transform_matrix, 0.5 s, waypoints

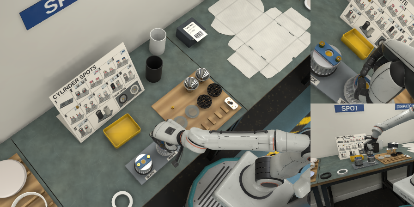R 491 216 86, 1 0 -100, 100 3 1, 0, tips 24 52 154, 26 80 156, 9 64 88, -14 61 79, -31 60 72. Base. Camera 214 678 1566, 26 -36 -89, -76 -65 4
matrix: -0.027 1.000 0.009 0.491 1.000 0.027 0.004 0.216 0.004 0.009 -1.000 0.086; gripper: 0.000; thumb: 0.024 0.052 0.154; index: 0.026 0.080 0.156; middle: 0.009 0.064 0.088; ring: -0.014 0.061 0.079; little: -0.031 0.060 0.072
base: 0.000 0.000 0.000

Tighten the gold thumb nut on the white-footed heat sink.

matrix: 0.467 0.884 0.003 0.489 0.884 -0.467 0.004 0.217 0.005 0.001 -1.000 0.085; thumb: 0.028 0.062 0.149; index: 0.028 0.071 0.152; middle: 0.009 0.064 0.089; ring: -0.014 0.062 0.079; little: -0.031 0.059 0.072
